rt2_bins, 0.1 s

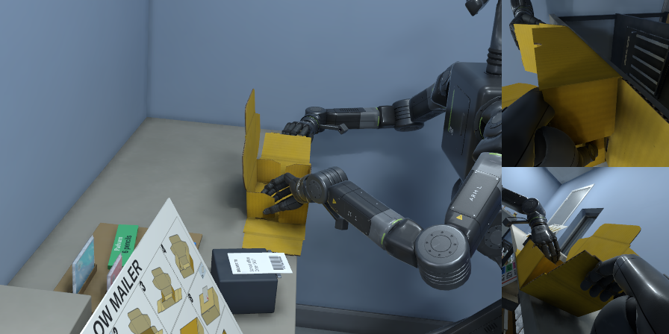R 457 -238 881, 24 72 -65, 21 62 76, 56, tips 15 11 125, 21 83 126, 4 82 125, -12 83 122, -27 86 110. L 518 96 851, 77 -14 -63, 18 98 0, 0, tips 15 -39 124, 21 -53 125, 5 -51 125, -13 -49 121, -27 -49 109. Base. Camera 514 1469 1502, 4 -93 -37, -99 -8 8

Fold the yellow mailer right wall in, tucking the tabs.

0 130 139 136 128 128 134 86 128 126 128 128 130 128 128 130 128 128 130 128 128 129 128 128 128 128 128 128 128 255 128 128 128 128 128 128 128 128 128 128 128 128 128 128 128 128 128 128
